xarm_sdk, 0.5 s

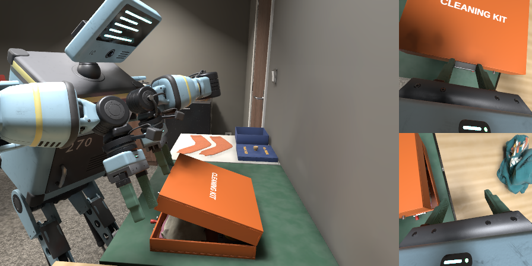R 534 -199 184, 49 -3 -87, 41 -88 26, 85. L 423 21 177, 31 15 -94, 43 -90 0, 50. Base. Camera 877 -565 476, -49 83 -25, 86 51 2
right.set_servo_cartesian([533.6, -199.1, 183.7, 163.4, -24.6, 32.0])
right.set_gripper_position(657)
left.set_servo_cartesian([422.6, 21.3, 177.1, 180.0, -20.1, 25.7])
left.set_gripper_position(386)
base.move(0.0, 0.0, 0.0)

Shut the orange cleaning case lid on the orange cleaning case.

right.set_servo_cartesian([534.0, -198.9, 183.8, 163.4, -24.6, 32.0])
left.set_servo_cartesian([400.1, 10.0, 109.1, 180.0, -16.4, 25.3])
left.set_gripper_position(338)
base.move(0.1, 0.1, 0.0)
